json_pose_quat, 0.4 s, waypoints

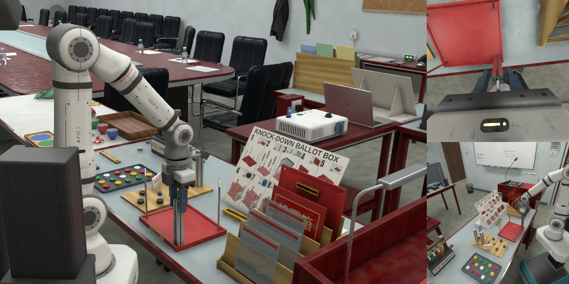R 240 -232 145, 0 0 -100, -79 -61 0, 40. Base. Camera -964 -350 755, 95 2 -32, 2 -100 2
{"arm": {"position": [0.240, -0.232, 0.145], "rotation": [0.000, -0.897, 0.442, -0.002], "gripper": 0.040}, "base": [0.000, 0.000, 0.000]}

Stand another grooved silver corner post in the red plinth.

{"arm": {"position": [0.252, -0.232, 0.232], "rotation": [-0.002, -0.899, 0.438, 0.001]}}
